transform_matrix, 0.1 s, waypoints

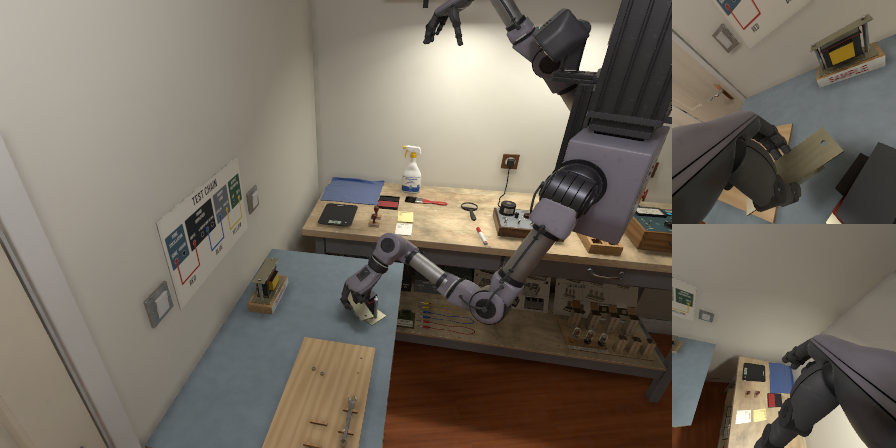R 555 -37 1726, 0 0 -100, 100 0 0, 96, tips 15 -12 123, 26 105 124, 5 106 125, -16 106 122, -40 102 103. L 480 475 1013, 0 0 -100, -44 -90 0, 39, tips 15 -20 124, 23 -73 126, 5 -74 125, -12 -43 55, -28 -40 51. Base. Camera -133 1225 1857, 59 -63 -50, -74 -67 -2
right matrix: 0.000 1.000 0.000 0.555 1.000 0.000 -0.001 -0.037 -0.001 0.000 -1.000 1.726; gripper: 0.096; thumb: 0.015 -0.012 0.123; index: 0.026 0.105 0.124; middle: 0.005 0.106 0.125; ring: -0.016 0.106 0.122; little: -0.040 0.102 0.103
left matrix: 0.900 -0.435 0.004 0.480 -0.435 -0.900 -0.002 0.475 0.004 0.000 -1.000 1.013; gripper: 0.039; thumb: 0.015 -0.020 0.124; index: 0.023 -0.073 0.126; middle: 0.005 -0.074 0.125; ring: -0.012 -0.043 0.055; little: -0.028 -0.040 0.051
base: 0.000 0.000 0.000

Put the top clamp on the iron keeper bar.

right matrix: 0.000 1.000 0.000 0.554 1.000 0.000 0.000 -0.037 0.000 0.000 -1.000 1.726
left matrix: 0.983 -0.183 0.001 0.515 -0.183 -0.983 -0.004 0.399 0.002 0.003 -1.000 1.028; gripper: 0.024; thumb: 0.017 -0.042 0.119; index: 0.022 -0.060 0.123; middle: 0.005 -0.066 0.122; little: -0.027 -0.039 0.051
